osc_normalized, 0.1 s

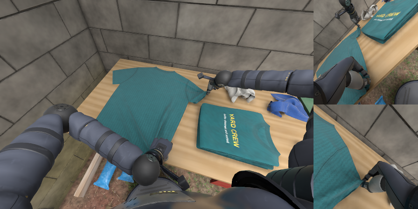R 593 -428 835, 0 0 -100, 87 -49 0, 0, tips 15 39 126, 16 54 126, 7 44 64, -10 41 57, -21 41 52. L 263 -71 842, 0 0 -100, -80 60 0, 0, tips 15 -37 125, 17 -52 126, 6 -44 63, -10 -41 57, -22 -41 51. Base. Head -10 52. Camera 124 -13 1388, 61 -11 -79, -17 -99 0

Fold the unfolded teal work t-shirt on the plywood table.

[0.015, -0.014, 0.024, 0.000, -0.001, -0.032, 1.00, 0.000, 0.000, 0.000, 0.000, 0.000, 0.000, 0.000, 0.000, 0.000, 0.000, 0.000, 0.000, 0.000, 0.000, 0.000, -0.009, -0.013, 0.024, -0.002, -0.011, -0.050, 1.00, 0.000, 0.000, 0.000, 0.000, 0.000, 0.000, 0.000, 0.000, 0.000, 0.000, 0.000, 0.000, 0.000, 0.000, 0.000, 0.000, 0.000, 0.000, 0.000, 0.000]
